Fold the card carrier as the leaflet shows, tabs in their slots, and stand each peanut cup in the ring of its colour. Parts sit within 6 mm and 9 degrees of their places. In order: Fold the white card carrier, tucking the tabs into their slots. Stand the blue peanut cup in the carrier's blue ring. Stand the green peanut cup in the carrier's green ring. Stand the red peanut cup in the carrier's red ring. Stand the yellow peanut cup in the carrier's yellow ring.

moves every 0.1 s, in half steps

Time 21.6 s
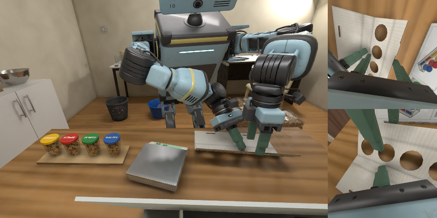C526 R567590349532567433409501458000e480522372 L567575337499600496483496402063e618510394

R493530504 L505496517
R493512504 L498522480
R493494507 L494538457
R493478517 L491542451
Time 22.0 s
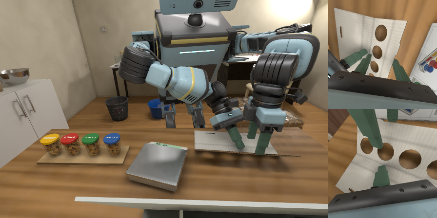C526 R566590350530570435409500458000e480521371 L566577334500600500482500402060e614512393

R497474548 L491542457
R497486578 L495546470
R497506583 L498542486
R496520571 L500532497
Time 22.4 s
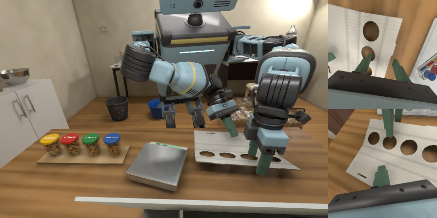C526 R565587364530571436409500458000e482520372 L565586328500600501482501402060e605520392

R498528542 L501516501
R499528517
R500520503
L500502500
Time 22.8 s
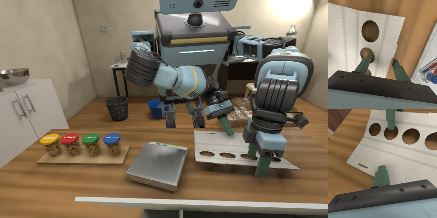C526 R565591369530569435409500458000e485524372 L565588328500600500482500402060e605520392

hold
hold
hold
hold
R498532504 L503504506500498500500
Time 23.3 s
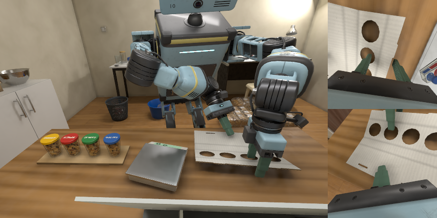C526 R565591369530569434409500458000e485524372 L565588328500600500482500402060e605520392

R497542505504498502500 L503504516
R494546505 L506488522500498500500
R491546502508498506500 L504468523
L507462529
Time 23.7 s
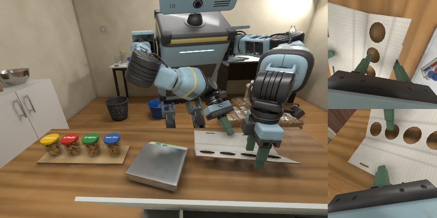C526 R565591370532567433410501457000e485525372 L566583333500600499484499401061e611517393

L507464534
L509466540
L509470546
L510476550e542472514
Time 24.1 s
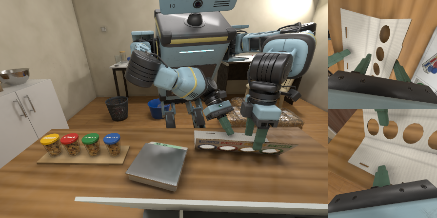C526 R565591370533567433410501457000e485525372 L567575341500600498484498401061e621511395

L510484547e536474513
L507494532
hold
hold
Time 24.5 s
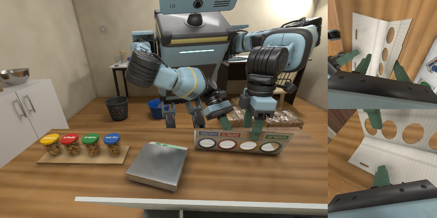C526 R565591370533567433410501457000e485525372 L568573347500600499484499401061e626507397

hold
L501502499503500500460
L501498499503500500460
L500498497503500500460
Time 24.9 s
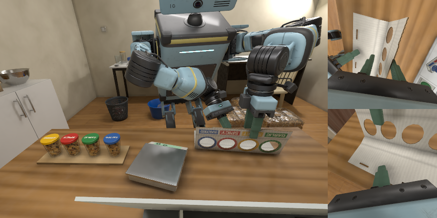C526 R565591370533567433410501457000e485525372 L568572347500600500484500401037e626507397

L500500497500500500460
L501502499500500500471
L503502500500500500500
L504494510486500502500
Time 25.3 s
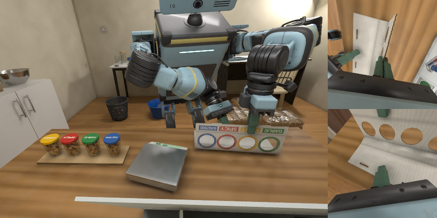C526 R565591370533567433410501457000e485525372 L568572347500600498484497401002e626506397

L506486522471500504500
L508480530466500507500
L508480533464500505500
L508484536464500505500
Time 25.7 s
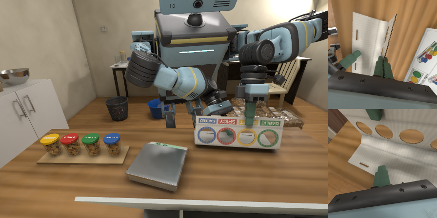C526 R565591370533567433410501457000e485525372 L569569354496596471485471406002e638502402

L511486539464500505500
L511490542464500505500
L509494534467500505500e531494523
L502492496473500506500e511498509
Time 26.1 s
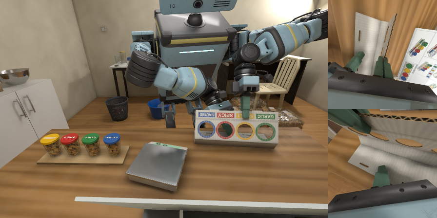C526 R565591370533567433410501457000e485525372 L570568362492585448486448416002e646500408

L495490453477502504500
L491496430480502505500
L490506423480500505500
L490518423477500504500
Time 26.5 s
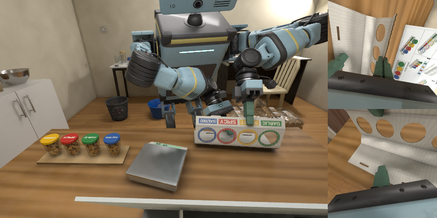C526 R565591370532567433410501457000e485525372 L568568349490578438487437423002e644503406

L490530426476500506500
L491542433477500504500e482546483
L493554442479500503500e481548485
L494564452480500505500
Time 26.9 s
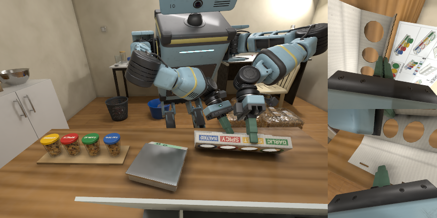C526 R565591370532567433410501457000e485525372 L566577336488566426489425434002e640512402

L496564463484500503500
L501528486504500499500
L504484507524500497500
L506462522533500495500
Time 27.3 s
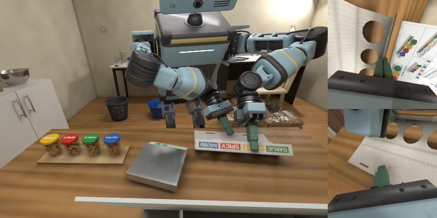C526 R565591370532567433410501457000e485525372 L566578335489571431488430430002e639515401

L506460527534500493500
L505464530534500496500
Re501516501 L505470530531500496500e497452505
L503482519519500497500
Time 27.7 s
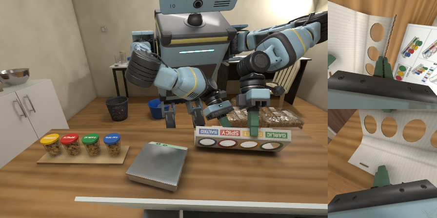C526 R565591370532567433410501457000e485525372 L567571342492586449486448415002e638503402

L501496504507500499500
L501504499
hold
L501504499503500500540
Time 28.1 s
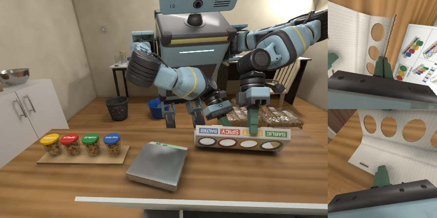C526 R565591370533567433410501457000e485525372 L567570342492586450486449415002e638502402

L503502500507500499540
L501494501511500498540
L502468509519500497540
L502446509524500497540
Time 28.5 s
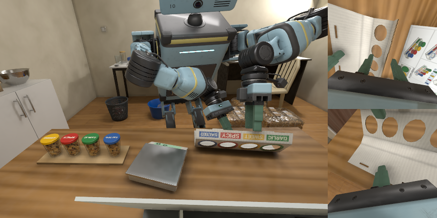C526 R565591370533567433410501457000e485525372 L568566344494591459485459410057e637499402

L498448480526500496540
L494466449530500495527
L491490433530500495500
L489506434527500497500
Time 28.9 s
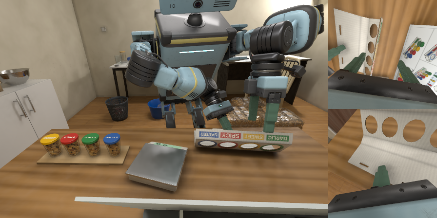C526 R565591370532567433410501457000e485525372 L566559335497598480484480403092e626498398

L492520440524500497500
L494524449521500497500
L497522467514500498500
L501510483
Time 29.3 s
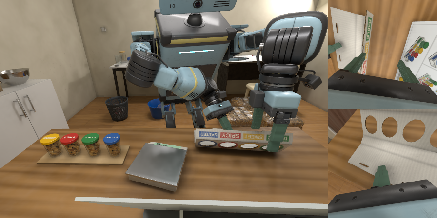C526 R565591370533567433410501457000e485525372 L564563327498600494483493402092e609505393

hold
hold
hold
L502504496
L502512493
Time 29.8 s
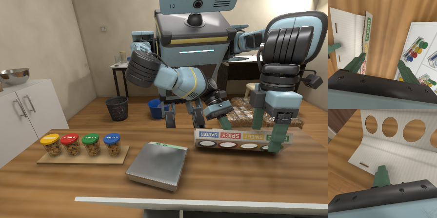C526 R565591370533567433410501457000e485525372 L565563327499600493484493402092e609505393

L501530486503500500500
L501538499509500498500
L508524541519500497500
L514510579524500497500
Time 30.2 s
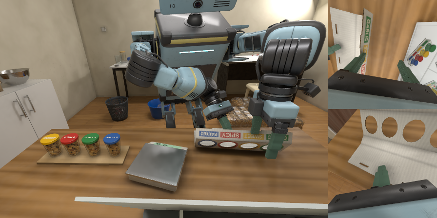C526 R565591370533567433410501457000e485524372 L565568329500600500484500401091e608508393

L515516589524500497500
R493536501 L514530581524498497500e539502505
R493512501508500506500 L513542572526500496500e527506506
R495494510504500504500 L511546563524500497500e517516501
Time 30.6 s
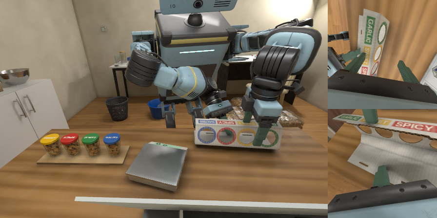C526 R564591371531568434410500457000e485524372 L568572347503598517484518403092e617508394

R504490531499500499500 L510548553523500496500e511530501
R509496543496500498500 L508552544523500496500e497538497
R504512529 L507554537526500496500
R500518506500500500500 L504548526521500497500
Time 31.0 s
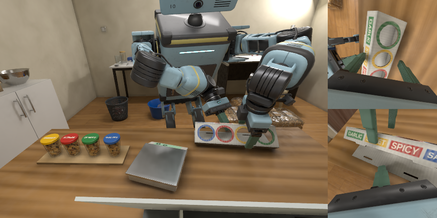C526 R565590377532567433410499457000e489525373 L570582357506593535485536408092e617515394

R499514499 L501530513511500498500
hold
hold
hold
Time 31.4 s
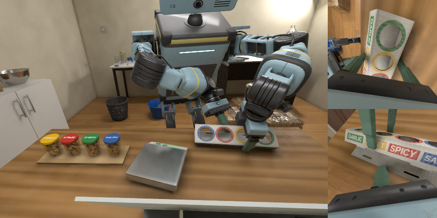C526 R565591377532567433410500457000e489526373 L570585359507591541486541410092e615518393

L501506501499500501477
L503506506
L502502509496500501500
L502498514491500502500
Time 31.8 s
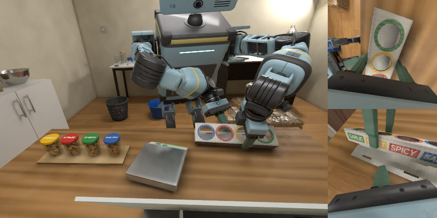C526 R565591377532567433410500457000e489526373 L570585360506592539486539409073e617517394

L502502517481500503500
L503508519473500503494
L503512519469502504500
L503514519467502505500
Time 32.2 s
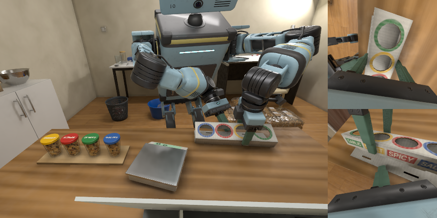C526 R565591377532567433410500457000e489526373 L571586362504598520486520403073e628513397

L502518517468502507500
L502520514473502506500
L500526508484502503500
L500532506
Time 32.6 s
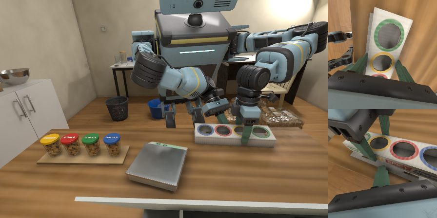C526 R565591377532567433410500457000e489526373 L571588364500600499485499401074e635511400

L501528504503502500500
hold
hold
L500514503
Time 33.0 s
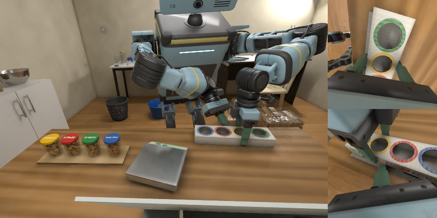C526 R565591377532567433410500457000e489526373 L571590364500600498485498401074e635512400

L501514504503502500508
L501512507
L502512511
L502510514e501494501
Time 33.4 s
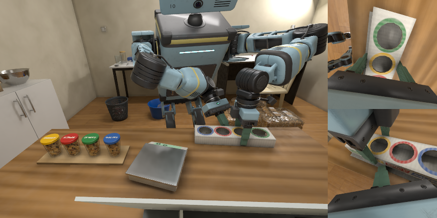C526 R565591377532567433410500457000e489526373 L571590365500600498484498401075e636512400

L502510517e500498500
L502512517e500502500
L502516514e499508499
L501516510
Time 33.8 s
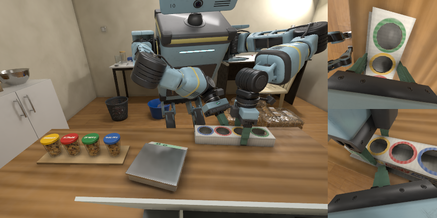C526 R565591378532567433410500457000e489526373 L571591366499600497485497401075e636511400

L500518506
hold
hold
L500514506504502499500
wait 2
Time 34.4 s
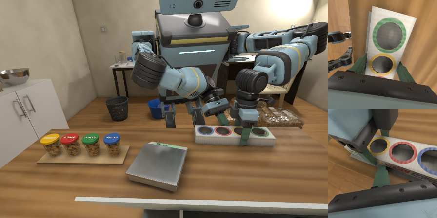C526 R565591378532567433410500457000e489526373 L571591366500600498485498401075e636511400

R496480501504500502500 L500514503
R487454509505500503500 L500514500
R461436505505500503500
R439438495505500503500
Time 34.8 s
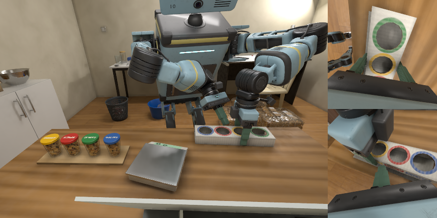C526 R562583379531570435410500457000e485520372 L571591366500600498485498401075e636511400

R428464471
R434498454
R459522464
R487534485
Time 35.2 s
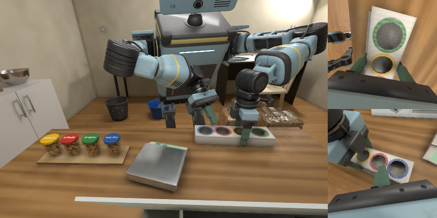C526 R549580373531571436410500457000e469516372 L571591366500600499485499401075e636511400

R499546499 L500514500
R500550500e511528501
R500554500
L499512501
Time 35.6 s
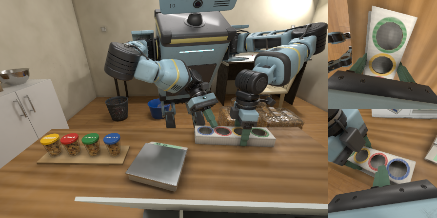C526 R549582372533567433410500457000e470518372 L571592365500600498484498401075e635512400

hold
hold
R493526501 L500502500503502500517
R492500500514502506500 L500490500
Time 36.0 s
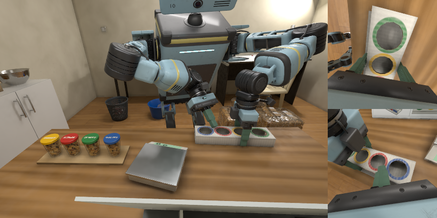C526 R549582372532567433410500457000e469518372 L571592366500600499484499401083e635512400

R493474495513510502500 L500468497
R490450492511522498500 L500448500
R483448493513528494500 L500422500
R476458492513532491500 L500402500
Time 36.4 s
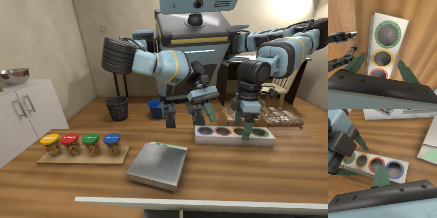C526 R546574371525573436405505469000e467513372 L571581366500600499484499401092e637506401

R471464489513534491500 L499390499
R469466490513536491500 L500396500e502444514
R469468490513536491500 L500436500
R468468488513534491500 L500478500
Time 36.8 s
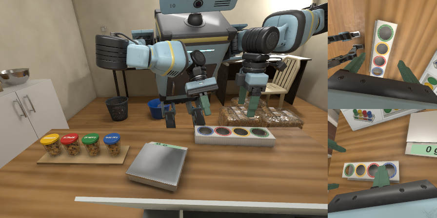C526 R540567369514577438401515496000e462510373 L571561366500600499484499401092e637496404

R470470487512534492500
R472470490512532492500
R482482495507520496500
R493494498
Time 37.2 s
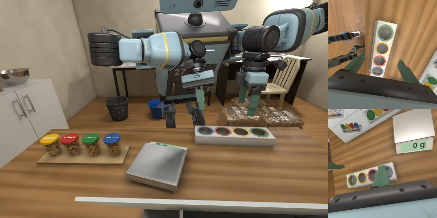C526 R534561367506582443404520518000e458509374 L571561366500600500484500401092e637496404

hold
R501500499500500500500
R496502498501502499540 L504500504
R472504493506514497540 L520486528
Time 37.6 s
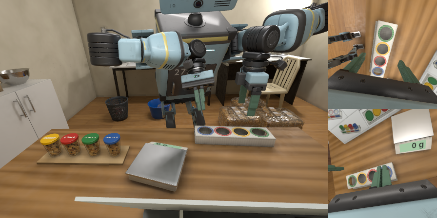C526 R533561367505582443404520520011e458509374 L572561367500600500484500401092e638496404

R448508487510526493540 L538470552
R436508485513532491540e438506518 L549460569
R434510487513532491540 L553460576
R434510487513532491528 L555458577
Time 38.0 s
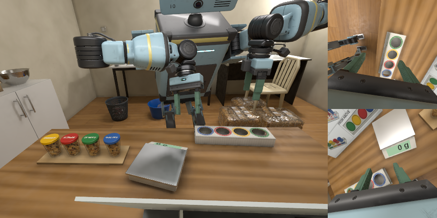C526 R519563364499587451413523544068e446510377 L583552381500600499484499401092e650492413

R436510485515534492500 L555458577e559478565
R436510485515534492500 L555458577
R436508485512532492500 L554458575
R436508485512532492500 L553460574
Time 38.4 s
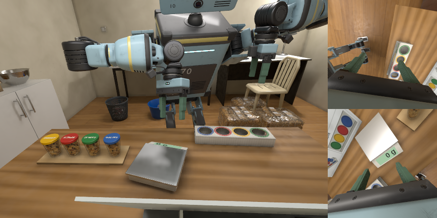C526 R505564361494592461428523566075e433513383 L594543398499600499484499401092e663489428

R437508484515532492500 L549462569
R436510485515532492500 L542468559
R436508485512534492500 L534474547e529516544
R438508485512534492500 L520486528e516518521
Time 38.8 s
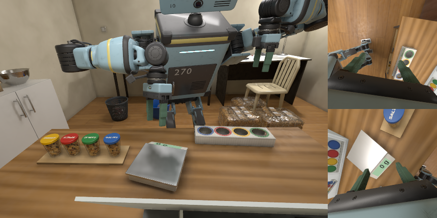C526 R491566358492596472449520584075e422515391 L603537410499600499484499401092e672490442

R438508485513532491500 L507496510e504508504
R437510484515532492500 Le500500500
R436508485515532492500
R437508487512532492500
